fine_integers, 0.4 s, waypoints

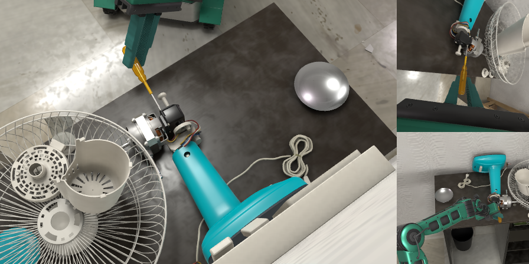R 972 157 85, 56 -22 -80, 58 -59 56, 19. Camera 1404 372 901, -34 -6 -94, -17 98 0
97233,15663,8522,23812,10804,6148,1935

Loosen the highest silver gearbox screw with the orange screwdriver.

97288,16030,8229,17764,10293,7116,0
